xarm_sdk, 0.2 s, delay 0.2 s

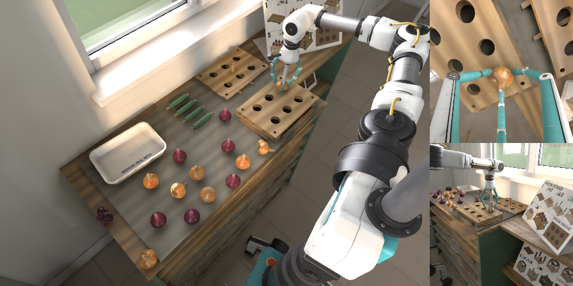R 407 -602 72, 0 0 -100, 34 -94 0, 49, tips 0 -31 199, 27 16 199, -27 16 199. Base. Camera 136 308 969, 32 -46 -83, -83 -56 -1
arm.set_servo_cartesian([407.3, -601.6, 71.7, -179.9, 0.1, 20.0])
arm.set_gripper_position(241)
arm.move_thumb(0.0, -30.5, 198.9)
arm.move_index(26.8, 15.9, 199.5)
arm.move_middle(-27.4, 16.1, 199.2)
base.move(0.0, 0.0, 0.0)

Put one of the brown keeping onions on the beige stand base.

arm.set_servo_cartesian([407.5, -601.9, 67.2, -180.1, 0.0, 20.0])
arm.set_gripper_position(172)
arm.move_thumb(0.0, -26.5, 197.9)
arm.move_index(22.0, 12.9, 198.5)
arm.move_middle(-22.2, 13.2, 198.1)
base.move(0.1, -0.1, 0.0)
